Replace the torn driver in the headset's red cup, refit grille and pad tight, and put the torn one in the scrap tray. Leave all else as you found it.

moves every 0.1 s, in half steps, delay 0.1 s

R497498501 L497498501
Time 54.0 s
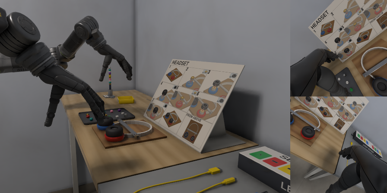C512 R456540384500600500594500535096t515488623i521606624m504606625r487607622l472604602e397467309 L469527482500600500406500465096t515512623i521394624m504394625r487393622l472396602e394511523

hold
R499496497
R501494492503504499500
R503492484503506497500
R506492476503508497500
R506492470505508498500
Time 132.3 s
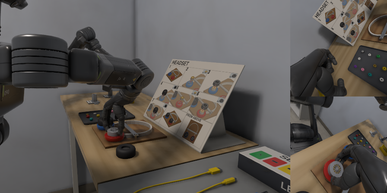C512 R473565434500600499445501584040t514519624i524574625m506574625r491540558l479540553e447503354 L453531530500600500401500514026t516481606i516425607m506456574r490460566l478461560e381519584

R496500498501612498500 L499496497
R496500498501598498500t505535489r499501499l500501499e460444461
R496500498501586498500
R496500498500578500500e477422503
R496500498500568500500r500502499l500501499
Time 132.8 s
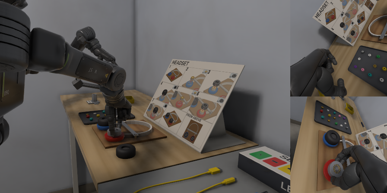C512 R473565434500600499524501597040t515519624i524574625m506574625r490542556l478541552e438490345 L453531530500600500401500514026t516481606i516425607m506456574r490460566l478461560e381519584

R496500498500560500500e490444518
R496500498500556500500e496476509
R494500499500558500500e503514497
R496502500498568499500e515548491
R496500500500580500500e525562498
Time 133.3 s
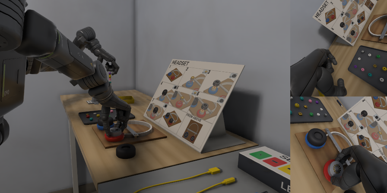C512 R473565434499600499569501573040t515519624i524574625m506574625r490543556l478542551e437487346 L453531530500600500401500514026t516481606i516425607m506456574r490460566l478461560e381519584

R496500498501592498500
R498500499501606498500
R497500501498616499500
R497500501498622499500
R497500501498622499500e550488622
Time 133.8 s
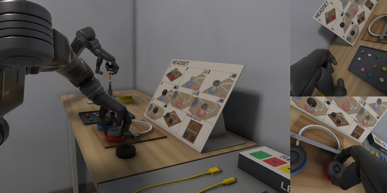C512 R473565434499600501600501492040t515519624i524574625m506574625r490543556l478542551e448492360 L453531530500600500401500514026t516481606i516425607m506456574r490460566l478461560e381519584

R499500502498622499500e539486617
R500498500498622499500
R498500499498622499500t506535488i497482495e519494596
R498500499498604499500t504522495i498489498m500489497e505470585 Le497496501
R500498500498562499500t500504500i500498500m500498500
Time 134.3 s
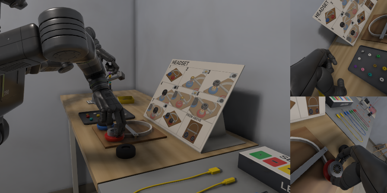C512 R473565434500600500547500412040t516519624i524574625m506573625r490543556l478542551e454489384 L453531530500600500401500514026t516481606i516425607m506456574r490460566l478461560e381519584

R500498500500524500500t499499500i501501500m500501500
Rt500499500i500501500m500501500
Rt501499500i500502500m500502500
Rt501498500i500502500m500502500
Rt501495500i500505500m500505500r500498502l500499502
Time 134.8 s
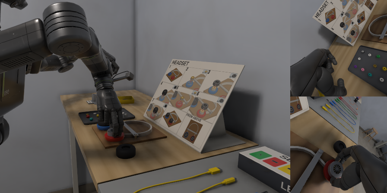C512 R473565434500600500538500407046t515516625i524577626m506577626r490543556l478542551e454487387 L453531530500600500401500514026t516481606i516425607m506456574r490460566l478461560e381518584

Rt500497500r500499504l500499503
Rt500499500i499502500m500502500r500498507l501498506
Rl500499504
R499498497500484500500t500501500r500500504l500500503
R499498497500442500500i500499500r500500502l500500502e491482474
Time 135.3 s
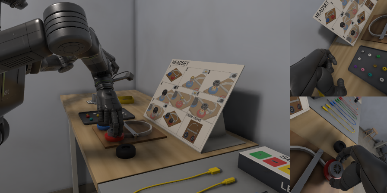C512 R473565434500600500540500409051t515513625i524580626m506580626r490541563l478540556e454487386 L453531530500600500401500514026t516481606i516425607m506456574r490460566l478461560e380518584

R499498497500402500500t500501500r500500502
R497498497500382500500
R497498497500378500500r500500502l501500501e473486407
R499498497502378501500r500499501
R498498499502380501500r500499501e458502390
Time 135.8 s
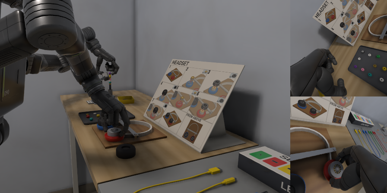C512 R473565434499600500598501478050t515514625i524579626m506580626r490541565l479540558e448483368 L453531530500600500401500514026t516481606i516425607m506456574r490460566l478461560e381518584

R498498499502380501500l500499501
R499496497501386498500e452510409
R499498497501400498500
R501498498502412501500e468484464
R501498498501424503500
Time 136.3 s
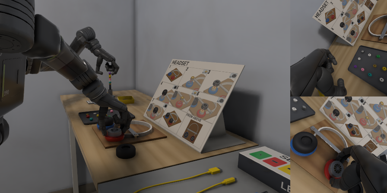C512 R472566434499600499577501564050t515514625i524579626m506580626r490540566l478539559e438484348 L453531530500600500401500514026t516481606i516425607m506456574r490460566l478461560e381518584

R501496498502434501500
R500496500503440499500
R501498498501444498500e502538479
R501498498501442498500e509572474
R499500497500434500500
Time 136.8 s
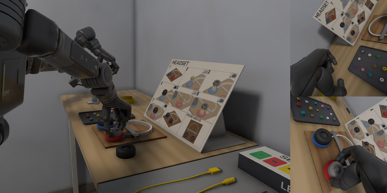C512 R473565434500600499535501594050t515514625i524579626m506580626r490540566l478539559e437488345 L453531530500600500401500514026t516481606i516425607m506456574r490460566l478461560e380518584

R499500497500426500500
R498496499500420500500
R496498500500408500500
R497498501502392501500e545540557
R498498499502380501500
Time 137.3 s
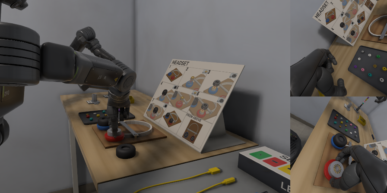C512 R473566434500600499464501593050t515514625i524579626m506580626r490540566l478539559e444503349 L453531530500600500401500514026t516481606i516425607m506456574r490460566l478461560e381519584

R498496499500378500500e552516592
R498500499500378500500
R498498499500378500500e540504603
R498500499498378499500
R499498497499380497500t500502500i500498500m500498500e525492594
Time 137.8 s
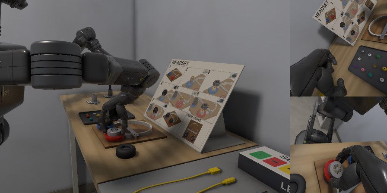C512 R473565434500600501400500507050t515514625i524579626m506580626r490540566l478539559e455506372 L453531530500600500401500514026t516481606i516425607m506456574r490460566l478461560e380518584

R499498497499414497500t500505500i500495500m500495500
R500498496498458499500i500495500m500495500
R500498496t499500500i500494500m500495500
R499500497498498499500i500499500m500494500
Rt500505499i500498499m500498499
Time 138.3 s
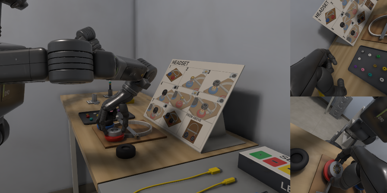C512 R473565434499600500402500478044t515515625i524575626m506574626r490540566l478539559e456506380 L453531530500600500401500514026t516481606i516425607m506456574r490460566l478461560e381518584

Rt502519496i499492498m500493497r500500498l500500498
R501498498t503531492i498486497m500488496r500500497l501500497
Rt503535489i498483496m499484494
R499496497501504498500t503536488i498481495m499483494r500500497l501501497
R497498497501536498500t504543483i498476494m499478492r500500497
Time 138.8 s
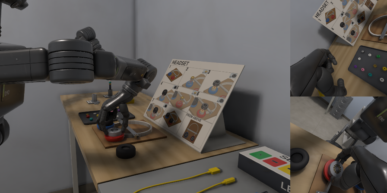C512 R473565434500600500402500478040t516519624i524574625m506574625r490540563l479539556e457506380 L453531530500600500401500514026t516481606i516425607m506456574r490460566l478461560e381518584

R496498498501576498500t504544482i498476493l500500498e489502450
R497498497500606500500t505546481i497474493m500476491r500500497l500500498
R499498497500614500500l500500498e473498412
R499498497502614501500
R499498497501614498500t507547480r500501498l500501498e458488406
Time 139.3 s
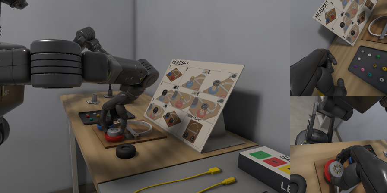C512 R473565434500600499417501556039t514519624i525573625m506573625r490540559l479540553e451506363 L453531530500600500401500514026t516481606i516425607m506456574r490460566l478461560e380518584

R499498497501614498500
R499498497501614498500e450474419
R499498497503608499500i496475492r499501499l500501499
R496498498501600498500e459456454
R498498499501590498500e468436478
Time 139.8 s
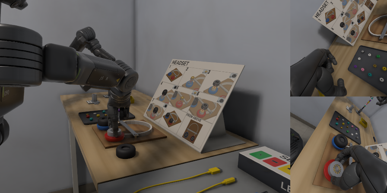C512 R473565434500600499495501600039t515519624i524573625m506573625r490541557l478541551e440499345 L453531530500600500401500514026t516481606i516425607m506456574r490460566l478461560e380518584

R498498499500576500500r500501499
R498500499500564500500e484428511
R496500498500558500500e490446513
R496500498498558499500e496478505
R496500498499564502500e502514494
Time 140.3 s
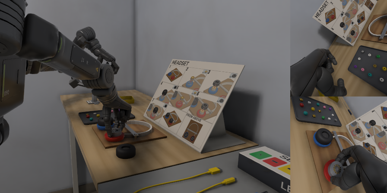C512 R473565434500600500549500587039t515519624i524573625m506573625r490542556l478542551e436486345 L453531530500600500401500514026t516481606i516425607m506456574r490460566l478461560e381518584

R496500498500568500500e511542494
R496500498500572500500e519558497 Le503504499
R498500499498586499500e532548521
R499498497500602500500
R498498499500614500500
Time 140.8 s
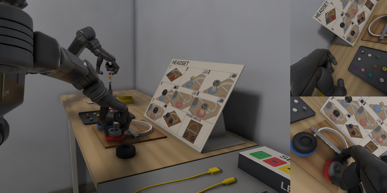C512 R473565434500600500593500538039t515519624i524573625m506573625r490542556l478542551e442495348 L453531530500600500401500514026t516481606i516425607m506456574r490460566l478461560e381519584

R498498499500618500500e555496598
R498498499497618501500e552488612
R498498499497614501500e542488610
R498498499497606501500
R498498499497594501500e521494581
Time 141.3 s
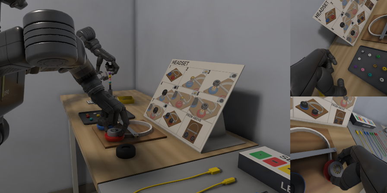C512 R473566434500600501584500446039t515519624i524573625m506573625r490542556l478542551e453494372 L453531530500600500401500514026t516481606i516425607m506456574r490460566l478461560e381519584

R496498498497574501500e511482566
R496498498499554502500e503474549
R496498498499532502500
hold
hold
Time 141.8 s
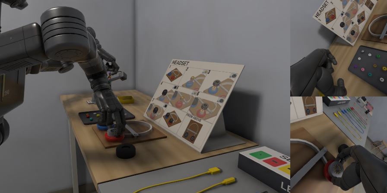C512 R473566434500600500557500418039t512519624i524573625m506574625r490542556l478542551e454490382 L453531530500600500401500514026t516481606i516425607m506456574r490460566l478461560e381519584

Rt511547480r500501499
hold
R497498497500500500500t505526494i498487497m500487496
R497498497500496500500t499500500i500499500m500499500r500499500
R498498499500494500500t499499500i500501500m500501500
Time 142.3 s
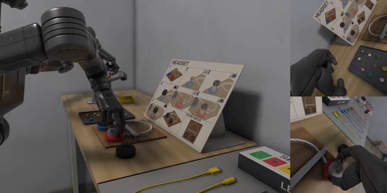C512 R473565434500600500558500418041t513518624i525573625m506574625r490543556l478542551e454490382 L453531530500600500401500514026t516481606i516425607m506456574r490460566l478461560e381519584

R498498499t499499500i500502500m500502500
R498496499t499499500i500502500m500502500
Rt499498500i500502500m500502500
R499484497500488500500t501493500i499508500m500508500r500498502l500499503
R500466496500470500500t502489500i499513500m500512500r500499506
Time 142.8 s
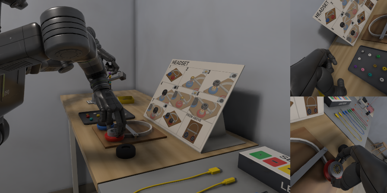C512 R473565434500600500561500421049t512514625i525578626m506579626r490541556l478541551e454490381 L453531530500600500401500514026t516481606i516425607m506456574r490460566l478461560e381519584

R508454477502452501500t503491500i499511500r500499505l501498506e477466438
R523456442502438501500i500504500m500504500e459470393
R537470414500432500500t501499500r500501504l500500503e445486361
R543490401501430498500l500500502e433512349
R541508411501434498500l500500502
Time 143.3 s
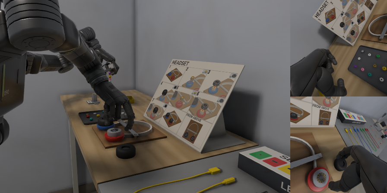C512 R480557420499600500592501460067t515506625i524587626m506588626r490541564l478540557e443486355 L453531530500600500401500514026t516481606i516425607m506456574r490460566l478461560e381519584

R530524430500440500500r500500502
R518524458498456499500
R506512481r500499501
R500502496501494498500r500499501l500500501
hold
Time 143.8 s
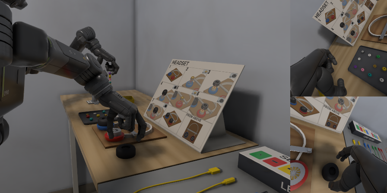C512 R484561411500600500600500490066t515506625i524587626m506588626r490540566l478539559e434492340 L453531530500600500401500514026t516481606i516425607m506456574r490460566l478461560e381519584

R498500499500500500500
R498502499
R499522497
R502542496t500502500i500499500m500497500
R502548496t500504500i500497500m500495500
